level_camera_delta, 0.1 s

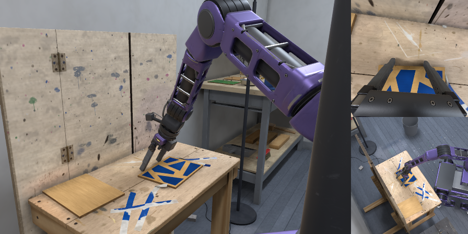R -79 418 920, -39 87 28, 56 -1 83, 80. Camera 436, 0 26 97, 100 -1 0

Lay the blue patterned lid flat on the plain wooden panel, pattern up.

R532502479500501499500
